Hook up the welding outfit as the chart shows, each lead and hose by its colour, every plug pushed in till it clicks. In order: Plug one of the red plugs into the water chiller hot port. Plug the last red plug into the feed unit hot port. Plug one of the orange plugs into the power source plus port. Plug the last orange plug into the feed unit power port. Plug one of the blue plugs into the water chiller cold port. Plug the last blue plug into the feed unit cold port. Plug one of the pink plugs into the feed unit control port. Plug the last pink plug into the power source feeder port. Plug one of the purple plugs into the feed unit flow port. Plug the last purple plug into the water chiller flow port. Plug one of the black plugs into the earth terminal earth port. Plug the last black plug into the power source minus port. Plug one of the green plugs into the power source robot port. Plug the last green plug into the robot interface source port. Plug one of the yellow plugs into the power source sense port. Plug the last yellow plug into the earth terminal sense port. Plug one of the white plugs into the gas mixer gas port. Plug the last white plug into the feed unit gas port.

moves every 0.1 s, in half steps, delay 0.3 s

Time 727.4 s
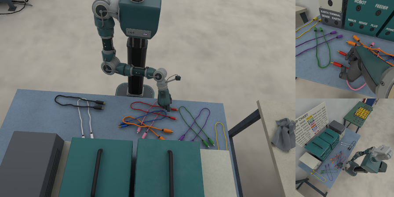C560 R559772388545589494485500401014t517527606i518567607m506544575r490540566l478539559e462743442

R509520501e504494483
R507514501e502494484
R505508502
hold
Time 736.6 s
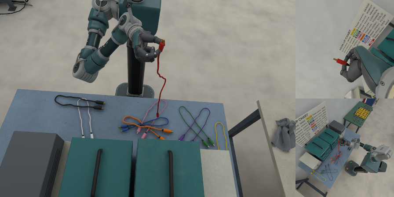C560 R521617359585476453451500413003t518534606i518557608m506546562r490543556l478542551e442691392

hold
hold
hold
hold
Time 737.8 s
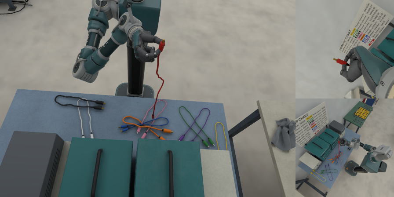C560 R521617359585477453451500413003t518534606i518557608m506546562r490543556l478542551e442691392

R412516471502514504500e424516530
R407518469502514504500e424516536
R410520472502514504500e428520541
R421532477505508507500e429524547
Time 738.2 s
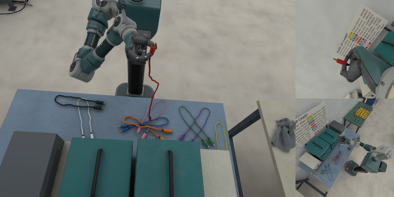C560 R509619354582478447446501416003t518534606i518557608m506546562r490543556l478542551e430694396

R435548484506500508500e425528559
R450570490507490512500e420532572
R462584498511482515500e418530584
R464590502511480515500e419522592
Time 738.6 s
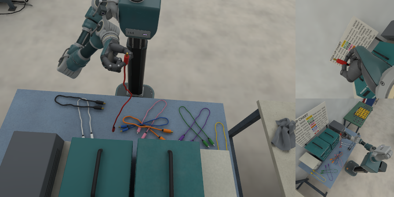C560 R490626348578483440440501420003t518534606i518557608m506546562r490543556l478542551e415699406

R463590505510482518500e421508596
R452586505510490518500e424496594
R443580504510496518500
R439578504510498518500
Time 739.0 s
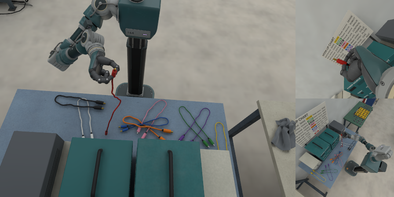C560 R483641347585493448448501415003t518534606i518557608m506546562r490543556l478542551e403703420

R436578503510500518500
R434578503510502518500
R436576503510502520500
R436574503510504520500e463448567
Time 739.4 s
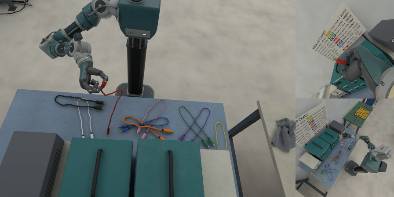C560 R469662348588509453452500412003t518534606i518557608m506546562r490543556l478542551e386699443

R439572504511508517500e471454560
R444568506511514515500e483474548
R450564505511522515500e493494535
R454562504511528515500i504485490e500508526
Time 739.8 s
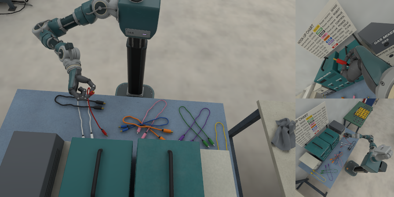C560 R456677348585523452451500413003t518534606i518557608m506546562r490543556l478542551e380693455

R457558505511532515500t502516491i504483488e504518520
R457556505510534513500t502518490i504482487e506524515
R457556505512534512500e508526508
R456556503514534512500e510528502
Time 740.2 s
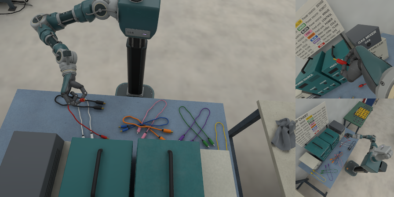C560 R442693349572537441436501423003t518534606i518557608m506546562r490543556l478542551e378692463

R456556503514534512500e514530498
R458558502513536510500e514532496
R458558502515536509500e517534489
R460560502516534508500
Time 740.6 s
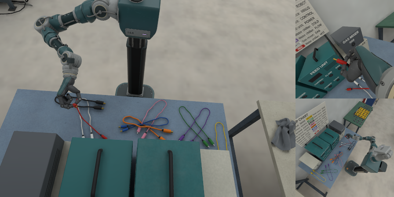C560 R432706349552548430420501440002t518534606i519557608m506546562r490543556l478542551e380698464

R461560501516532508500
R471568497518530508500
R482576492523530508500
R493588488526528506500e544550454
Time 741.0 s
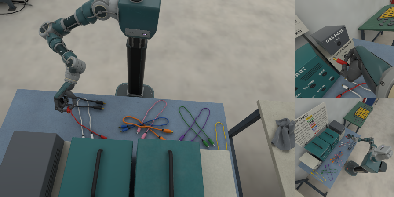C560 R423718349533557425409500460002t518534606i519557608m506546562r490543556l478542551e383704462

R499594483528526506500e547546450
R503596481528524506500t502516491i504483488e551544451
R504594483528524504500t502517491i504482488e555540451
R504590483527522502500t502518490i504482487e554534452
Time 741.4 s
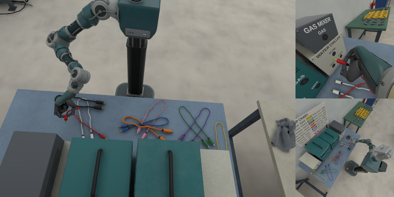C560 R417737347513572432402501482002t518534606i519557608m506546562r490543556l478542551e394716452

R502584480524520501500e551526451
R502566473518516501500
R500546468511510500500
R500532463504504500500
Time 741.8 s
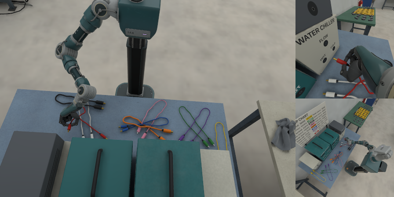C560 R417758343501584446400500499002t518534606i518557608m506546562r490543556l478542551e405724442

R499522461
R500514463
R501510471
R500504485
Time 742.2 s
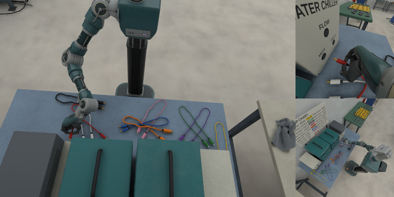C560 R416768336498588453400500505002t518534606i519557608m506546562r490543556l478542551e412725434

hold
R501498502
hold
Rt502516491i504483488
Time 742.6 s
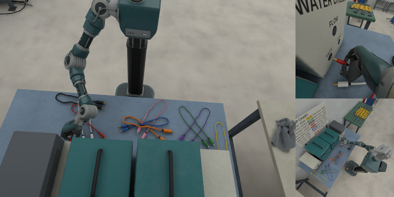C560 R416770330498588453400500505002t518534606i519557608m506546562r490543556l478542551e415725431

Rt501512494i502487492r500500499
Rt501508497i502491495
Ri501491494
R501496502
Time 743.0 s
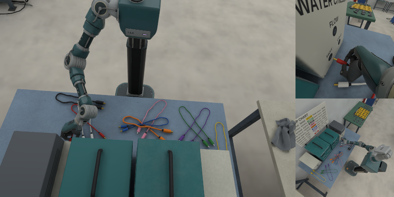C560 R416770331498588453400500505003t518534606i520557608m506546562r490543556l478542551e415725431

hold
hold
hold
R500500500
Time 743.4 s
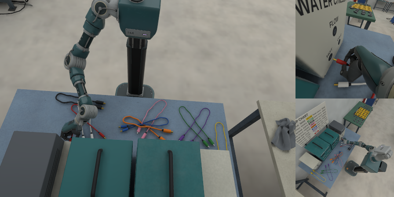C560 R416770331498588453400500505003t518534607i519557608m506546562r490543555l478542551e415725431

R497502497
R496504495
R497502493
R500500494
R502498495
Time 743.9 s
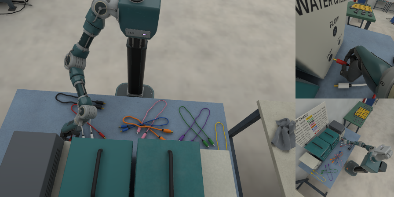C560 R415771330498588453400500505003t518534607i519557608m506546562r490543555l478542551e415725430

hold
R502498499
hold
hold
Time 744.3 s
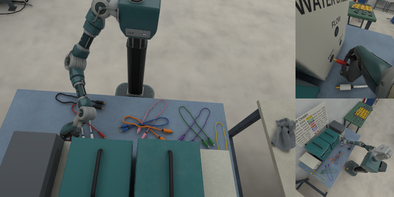C560 R415771328498588453400500505003t518534607i519557608m506546562r490543555l478542551e416725429

R502496499
R503496497
R502496495
R502496495
R502496495
R502498495t502510495i502489494
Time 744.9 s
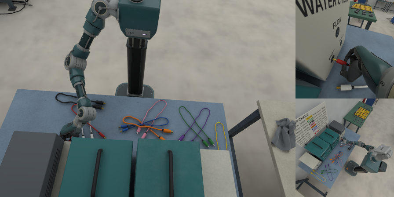C560 R415771327498588452400500505003t518534607i519557608m506546562r490543555l478542551e416724428

R502498495t502512494i502487492
Rt503514493i502486491
Rt503516491i501484489
Rt503517491i503483489
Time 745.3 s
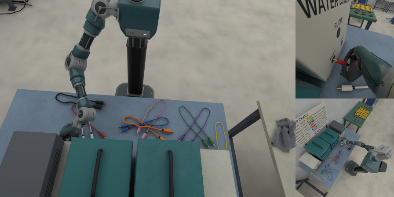C560 R414771327497588453400500505003t517534606i521557608m506546562r490543555l478542551e417724428

Rt503518490i504482488
hold
R502494499
R502492499
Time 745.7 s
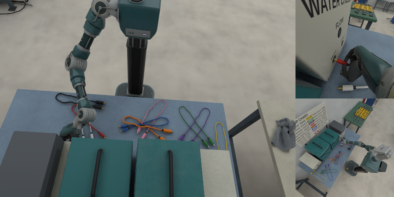C560 R415771326498588453400500505002t517534606i518557608m506546562r490543555l478542551e417724428

R502490499
R501490497
R501490497
R503490497
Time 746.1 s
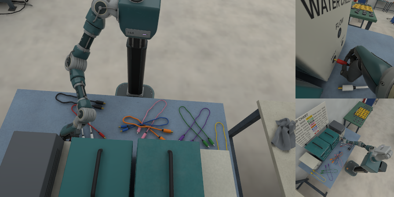C560 R415771326498588453400500505002t517534606i518557608m506546562r490543555l478542551e417724428

hold
hold
hold
hold
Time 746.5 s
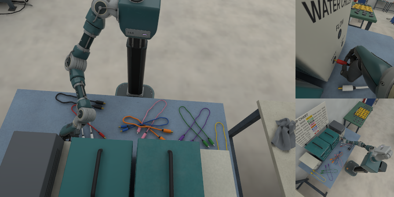C560 R414770326498588453400500505002t517534606i518557608m506546562r490543555l478542551e417724427

hold
hold
R503490497
R504490494
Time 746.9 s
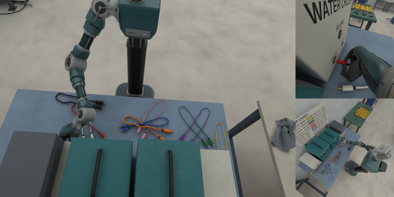C560 R414770326498588453400500505002t517534606i518557608m506546562r490543555l478542551e417724427

R506488493
R505490491e498490490
R502494490
R502494490
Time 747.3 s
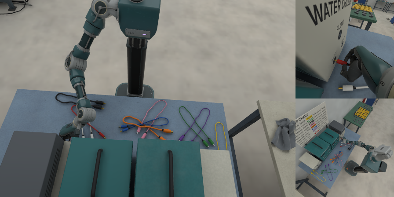C560 R415769326498588453400500505003t517534606i518558608m506546562r490543555l478542551e417724427

R505494487
R505494485
R505494485
R506494484
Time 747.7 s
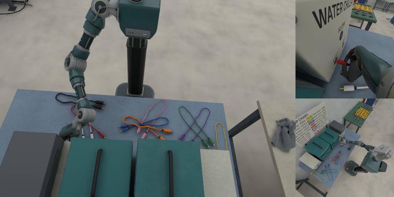C560 R415769325498588453400500505003t517534606i518558608m506546562r490543555l478542551e417723426

R506496484
hold
Rt506518490i504481486
hold
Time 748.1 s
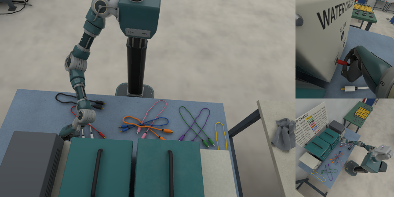C560 R415769324497588453400500506002t515535606i518558609m506546562r490543555l478542551e418722424

R506494493
R506494493
R504498500
R502500510t505514493i503485490
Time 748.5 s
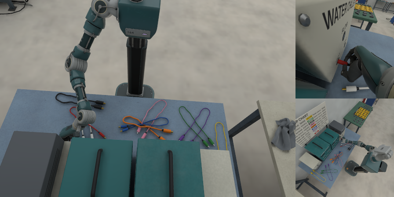C560 R415769323497588453400500506002t516534606i519558609m506546562r490543555l478542551e418722424

Rt502505498i501494497
R503500507t499500500i500501500
Rt498499500
Rt499497501i500502500
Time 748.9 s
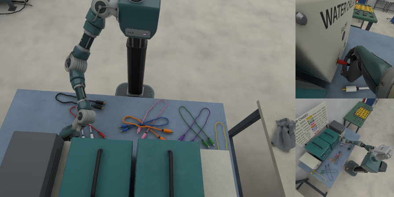C560 R415769323498588452400500505003t517534606i518558609m506546562r490543555l478542551e417723425

Rt499497501i500502499
Rt499494501i499507499m500499502r500499501l500499501
Rt500493499i498509499m500498506r500497503l500499502
Rt501495499i499506499m500498507r500499505l500499504
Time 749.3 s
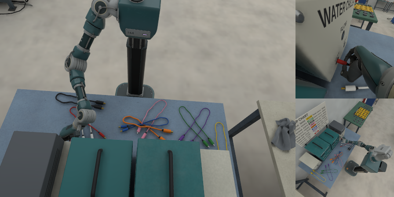C560 R415769324498588453400500505005t516533606i518560609m506546562r490543555l478542551e417723425

Rm500499507r500499504l501498506
R501496502t501500500m500500506r500499506l501499503
R503486507r500499505l501500502
R504472516t501500500r500500504l500500502
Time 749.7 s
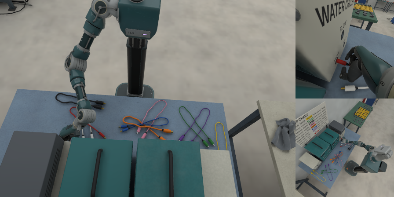C560 R415769324498588453400500505016t516525606i517569608m506543569r490541559l477541554e417723426

R504462524m500500501r500500502
R502456530
R504454540l501500501
R504452550
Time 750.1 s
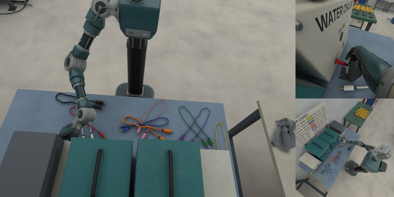C560 R415767325498588452400500505016t517525606i517569607m506543573r490540565l478540557e416723427

R505452565e460492538
R506450571l500499501
R505454576502498499500
R505454574
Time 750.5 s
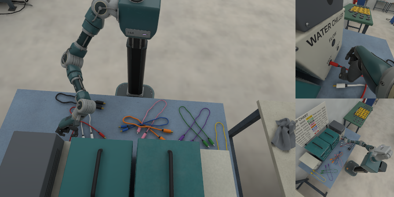C560 R415757333498588452400500505016t517525606i517569607m506543574r490540566l479540559e411723432

R505460565
R506468552
R504482531e483490516
hold
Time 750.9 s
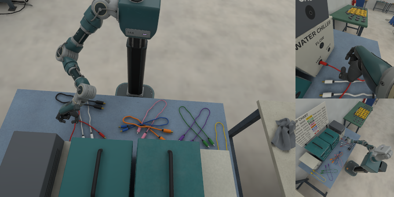C560 R416746350498588453400500504016t517525606i517569607m506543574r490540566l478539560e401720443

R503498501
hold
hold
hold
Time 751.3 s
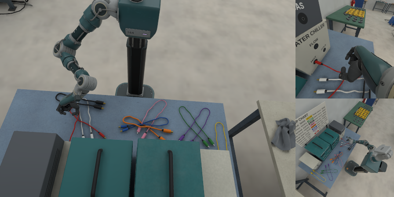C560 R416743356498588453400500504016t517525606i517569607m506543574r490540566l478539560e399719445

R477496518500492500500
R451494533500484500500
R427492550500478500500t500501500i500499500
R417490556500476500500i499500500e418410601
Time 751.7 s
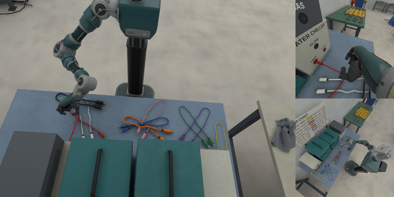C560 R416743356499588453400501504016t517525606i517569607m506543574r490540566l478539560e399719445

R412488560501474502500t500503499i500498499m500500499r500500499l501500499
R415488557501474502500t499500500i500499500m500500501r500501500l501500500
R434488545502478499500t500502500i500498500m500500499l500500499
R451490533502482499500t500499501i500500501m500500501r500500501l500500501
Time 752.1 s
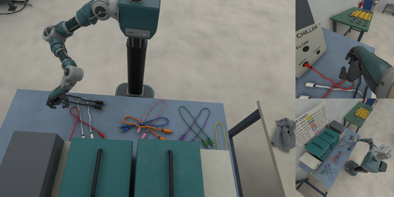C560 R400741366506588453401500488015t517526606i517568607m506543574r490540566l478539560e386708462

R460492528500484500500e481306486
R460494528501484502500t500499500e499308466
R438490539501482502500e518326475
R422490552502478499500
